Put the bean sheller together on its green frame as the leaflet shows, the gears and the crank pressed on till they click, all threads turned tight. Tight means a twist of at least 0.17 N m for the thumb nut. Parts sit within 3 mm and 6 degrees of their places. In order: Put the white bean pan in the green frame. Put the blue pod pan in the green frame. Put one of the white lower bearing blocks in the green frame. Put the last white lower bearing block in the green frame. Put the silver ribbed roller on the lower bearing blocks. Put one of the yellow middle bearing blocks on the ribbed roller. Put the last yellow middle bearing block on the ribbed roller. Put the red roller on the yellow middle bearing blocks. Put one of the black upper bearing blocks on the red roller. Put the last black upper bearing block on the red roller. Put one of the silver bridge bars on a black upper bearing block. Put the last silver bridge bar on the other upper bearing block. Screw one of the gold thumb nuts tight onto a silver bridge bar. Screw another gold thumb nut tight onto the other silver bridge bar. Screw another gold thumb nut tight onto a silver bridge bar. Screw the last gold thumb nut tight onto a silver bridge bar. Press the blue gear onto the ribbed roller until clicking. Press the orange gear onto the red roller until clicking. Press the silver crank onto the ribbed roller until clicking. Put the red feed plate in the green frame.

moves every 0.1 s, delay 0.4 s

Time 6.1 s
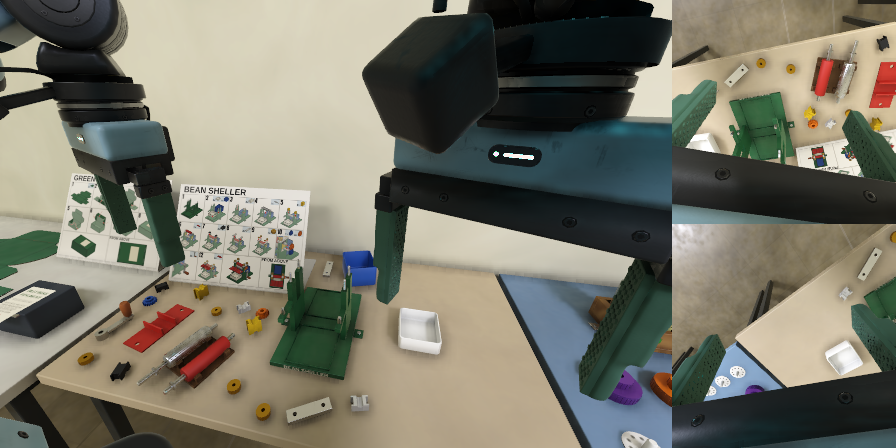C524 R522534285501600500420500560110e579505239 L448538321500600501420500560110e383498279 E537525

hold
R500496500e500504504 L500497500e498501504
R499488499e499506510 L499489499e495500509
R499480499501500499500e497502511 L499480499501500499500e494494511
R499476499e496495508 L499476500e495487509
R500476499e495491505 L500476500e498482508
R501481500e497490503 L501480500e499481507
R501490502499500501500e499492500 L501489501499500501500e499485507
R501499502 L501498502e500495507
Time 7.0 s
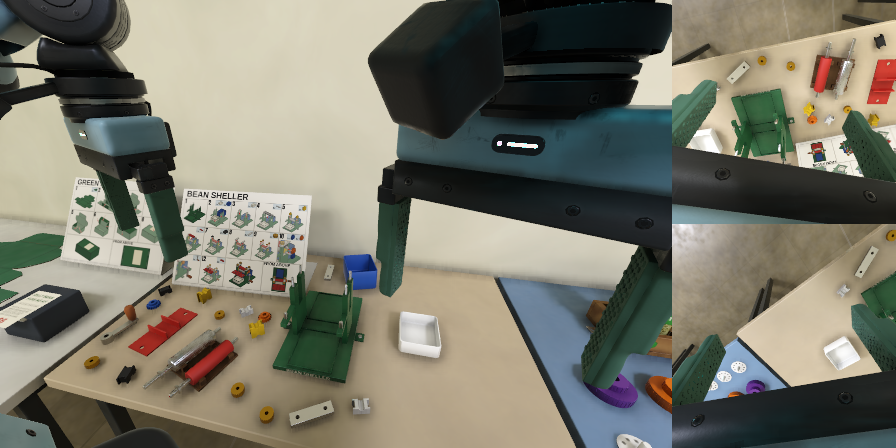C524 R523533286502600501420500560110e579512245 L449537322501600502420500560110e382502285 E537525

hold
hold
hold
hold
R502502499500508500500e504495495
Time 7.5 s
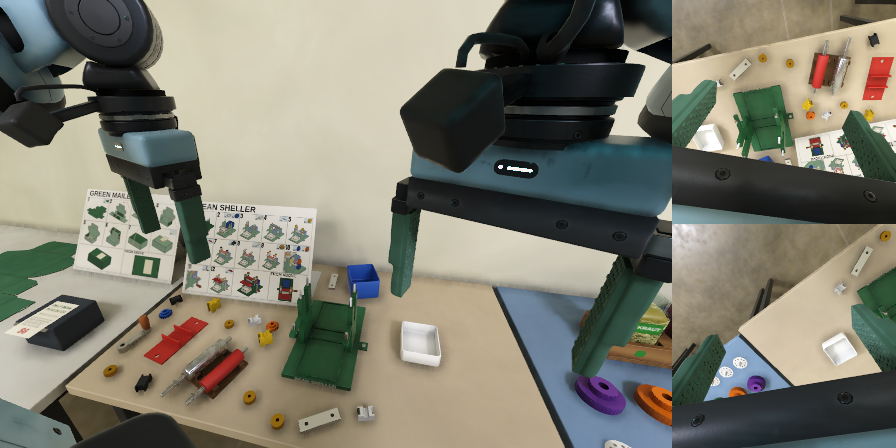C524 R526537290501600500420500560110e581518248 L451541326500600500420500560110e384505292 E537525

R506506498500516500500e509490489
R510511495500518500500e515489484
R514517492500518500496e519491482
R519522489500518500500e523491478
R523526487500518500489e526497477
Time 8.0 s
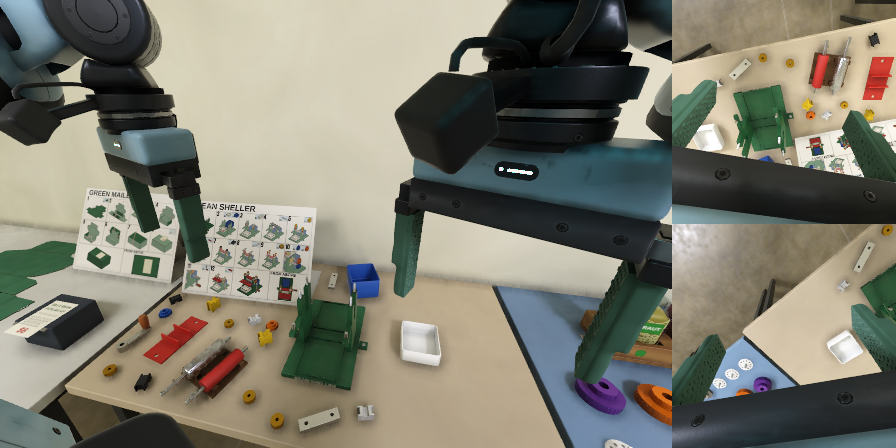C524 R527538289501600500427500569110e583515246 L451540326500600501420500560110e384505291 E537525

R527530486500518501500e528505479
R529534484499517501491
R531535483500517500500
R532537483500517500491
R532537483500516500500
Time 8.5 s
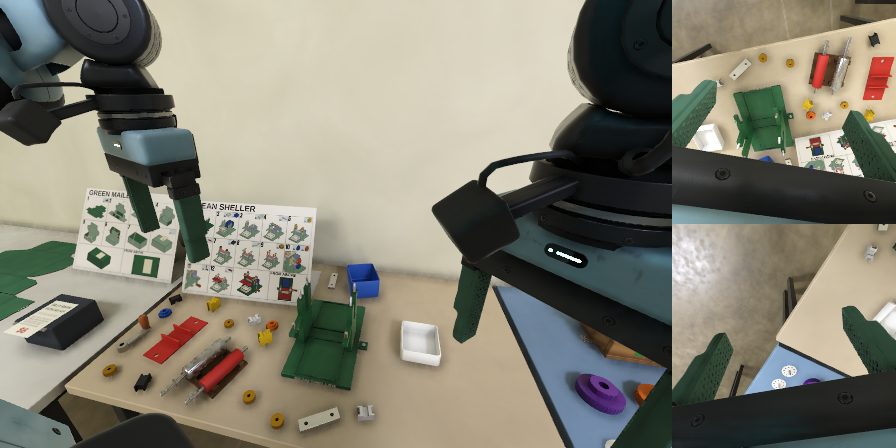C524 R538551283501600500455500589095e596513235 L451540326500600501420500560110e384505291 E537525

R532537483499515500491
R531536483499515500500
R532537483500515499492e521517472
R532537483500514499500e519516471
R532536482500514500491
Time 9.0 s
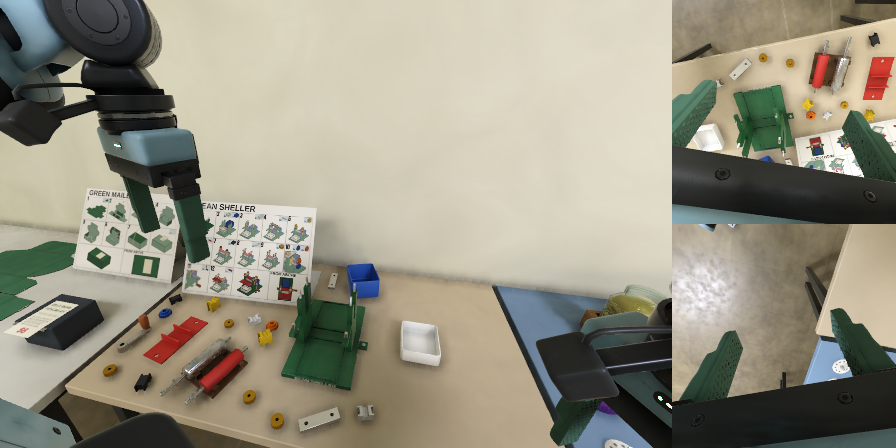C524 R558573273500600500488500599069e612524222 L451540326500600501420500560110e384505291 E537525

R532536483500515500500
R532538483500516500491
R532537483500516500500
R532537482500516499489
R531536482500517499500e506517472
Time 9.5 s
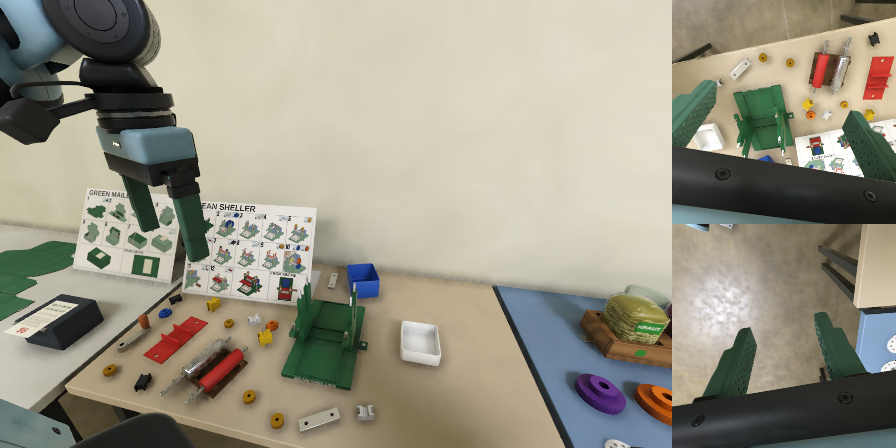C524 R575594264500600500517500599045e623535206 L451540326500600501420500560110e384505291 E537525

R530535483500517500496e504515473
R528532486500518500500
R525528487500518500500
R520523489500518499500
R516519491500518499500
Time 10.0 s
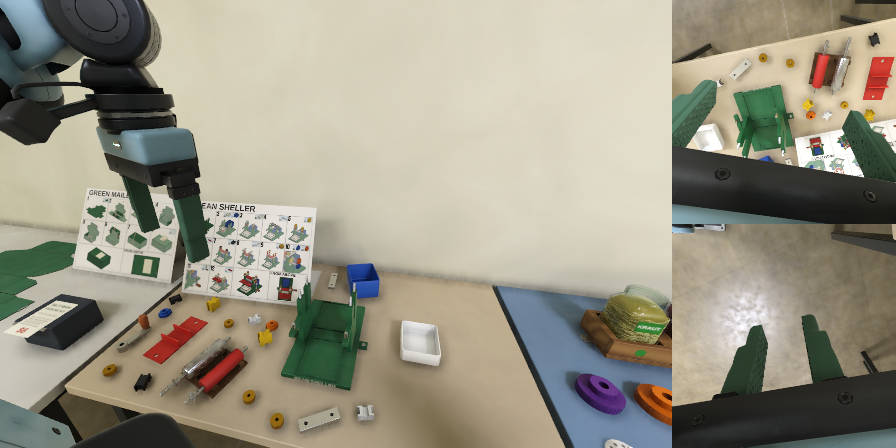C524 R591612256500600500544500590028e628546189 L451540326500600501420500560110e384505291 E537525

R511513494500518500500
R507508496500517500500
R504503499500510500500
R501501500500503500500
hold
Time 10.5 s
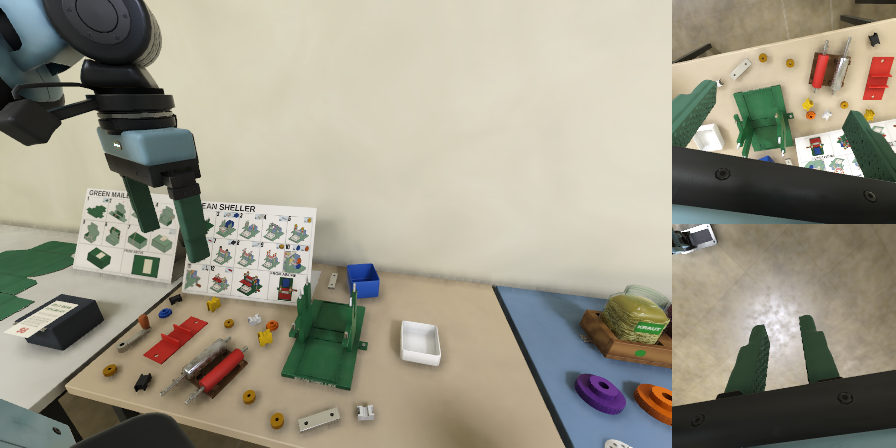C524 R601624250500600500575500567028e628552180 L451540326500600501420500560110e384505291 E537525

hold
hold
B504501506
B510503518
B516506531
B523508542
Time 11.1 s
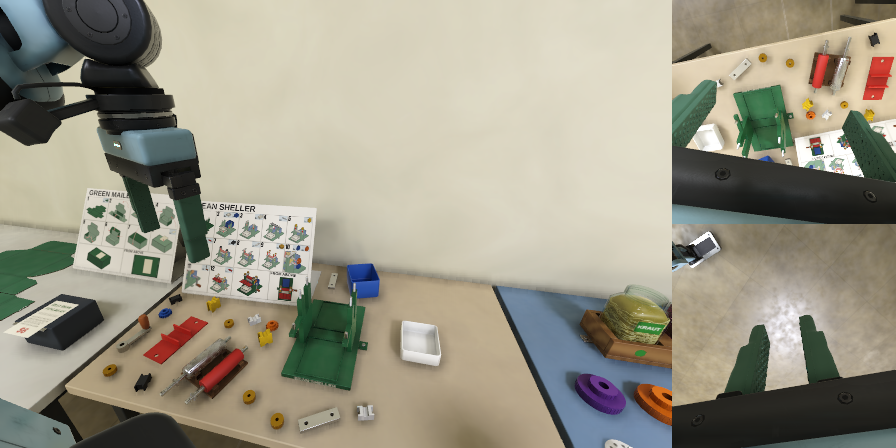C524 R602625250500600500578500562028e628553180 L451540326500600501420500560110e384505291 E537525

B529510552
B533512561
B536513568
B539514572
B540515575
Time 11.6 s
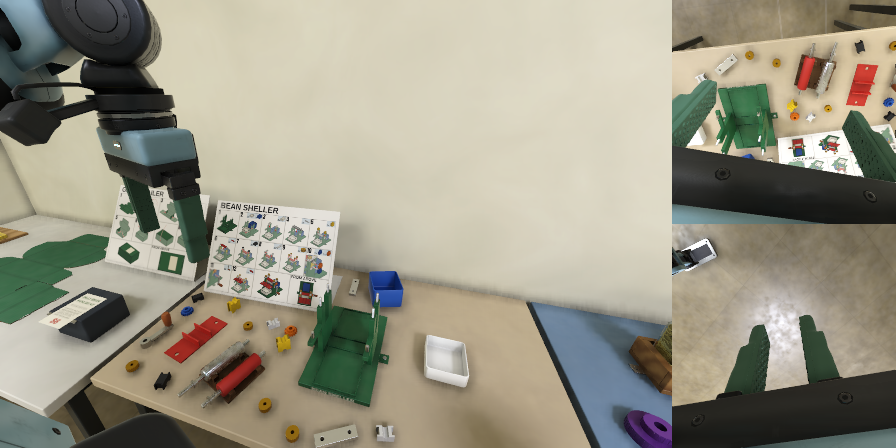C524 R602625250500600500578500562028e628553180 L451540326500600501420500560110e384505292 E537525

B540516575
B539515574
B537514570
B534513563
B530511555
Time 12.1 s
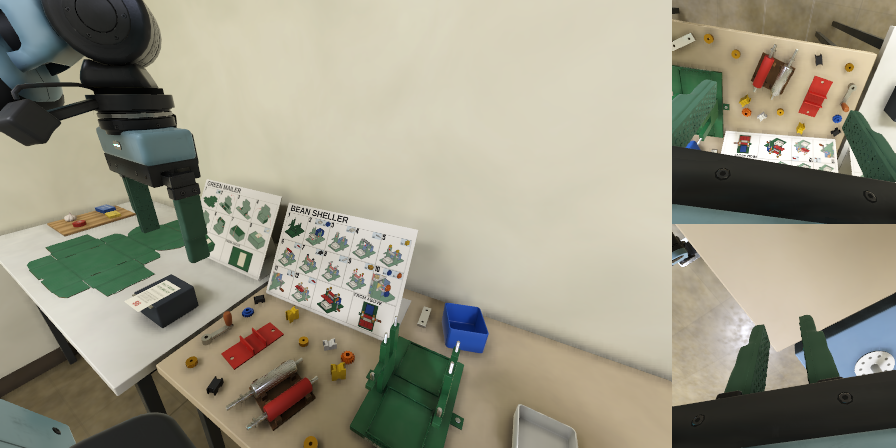C524 R602625250500600500578501562028e628552180 L451540326500600501420500560110e384505291 E537525

B525508546
B518506535
B512504523
B505502510
hold
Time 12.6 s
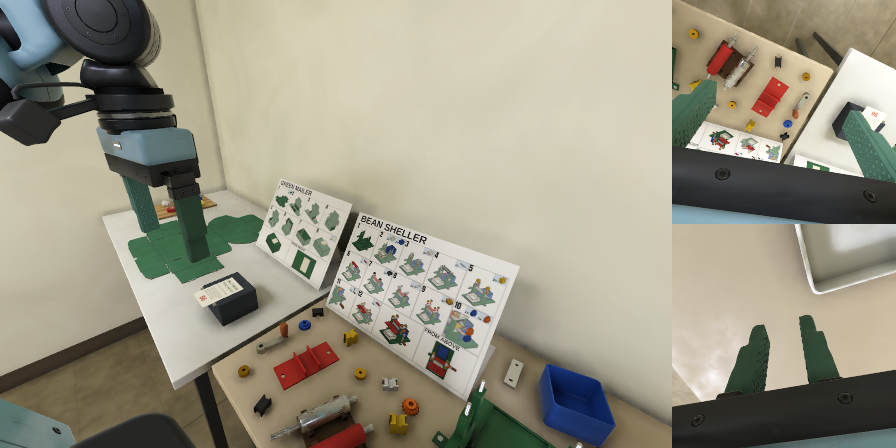C524 R602625250500600499578501562028e628552179 L451540326500600501420500560110e384505291 E537525

hold
hold
hold
hold
hold
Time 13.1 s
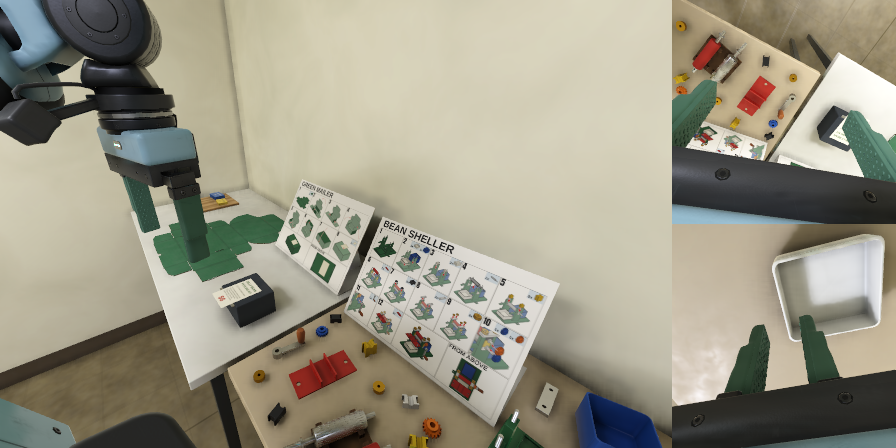C524 R602625250500600500578500562028e628553180 L451540326500600501420500560110e384505292 E537525

hold
R500511501
R499521503
R499526503
R499525502
R500523501
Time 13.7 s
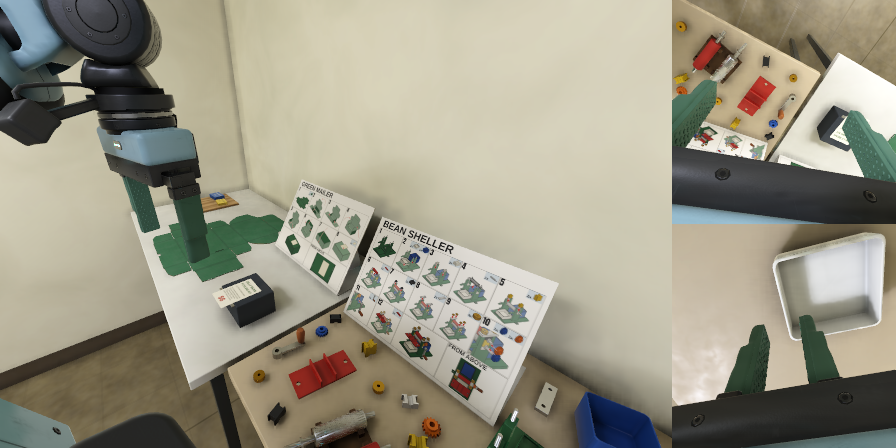C524 R602625250500600500578500562028e628553180 L451540326500600501420500560110e384505291 E537525

R500519500
R500511499
R500503500
R500500500
R500500500501500500472
